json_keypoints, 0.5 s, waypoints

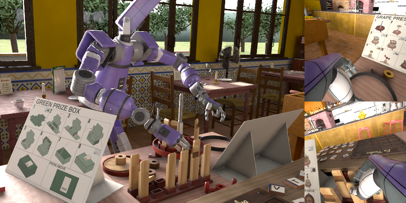R 627 -268 163, 32 67 -67, 91 -42 1, 2, tips 14 38 124, 19 56 124, 6 55 125, -10 34 66. L 502 299 133, 29 -50 -82, -87 -50 0, 68, tips 15 -5 125, 24 -88 125, 6 -88 125, -10 -41 65. Base. Camera 1192 -1328 616, -56 80 -22, 82 58 3
{"right": {"points": [588.5, -348.7, 243.6, 616.4, -263.6, 163.0, 636.6, -273.0, 163.1], "thumb": [14.2, 38.1, 124.0], "index": [19.4, 55.5, 124.5], "middle": [6.4, 55.3, 125.3], "ring": [-9.6, 34.0, 66.2]}, "left": {"points": [467.7, 358.6, 231.4, 463.8, 276.6, 133.4, 540.3, 320.7, 133.2], "thumb": [14.7, -5.0, 124.6], "index": [24.0, -88.3, 125.5], "middle": [6.0, -88.3, 125.3], "ring": [-10.0, -40.7, 65.4]}, "base": [0.0, 0.0, 0.000]}

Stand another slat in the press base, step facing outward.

{"right": {"points": [588.6, -348.7, 254.7, 617.3, -264.1, 174.1, 635.4, -272.5, 174.1], "thumb": [20.2, 75.2, 103.7], "index": [19.7, 38.7, 116.5], "middle": [4.4, 36.7, 114.6], "ring": [-9.6, 32.6, 67.0]}, "left": {"points": [467.7, 358.6, 231.3, 463.8, 276.5, 133.4, 540.4, 320.6, 133.2], "thumb": [14.8, -4.6, 124.6], "index": [24.0, -88.4, 125.5], "middle": [6.0, -88.8, 125.3], "ring": [-10.0, -40.8, 65.1]}}
